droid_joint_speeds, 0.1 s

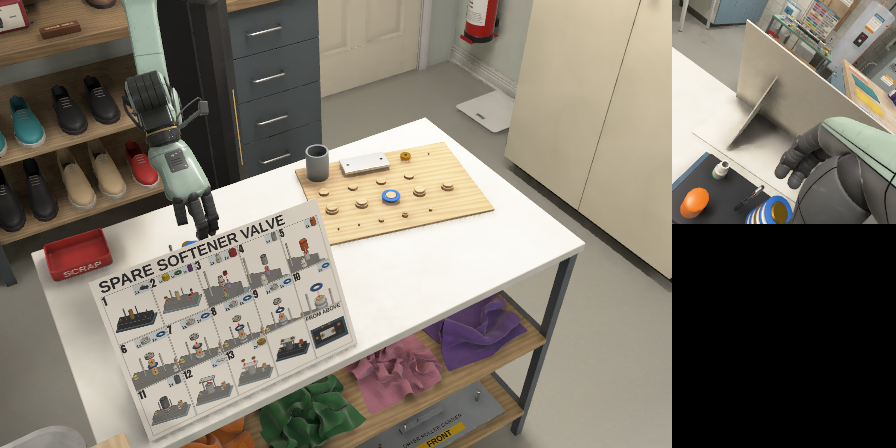R joints -26 28 104 9 -97 -10, 611 316 176, -1 0 -100, 76 65 -1, 53, tips 20 20 149, 31 92 150, 8 92 150, -13 48 80. Torso joints 631. Base. Camera 1536 791 1042, -73 -16 -66, -20 98 -1

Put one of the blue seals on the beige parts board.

[0.09, 0.10, -0.21, -0.01, 0.12, -0.08, 0.54, 0.000, 0.000, 0.000, 0.000, 0.000, 0.000, 0.000, 0.000, 0.000, 0.000, 0.000, 0.000, 0.000, 0.000, 0.000, 0.00]
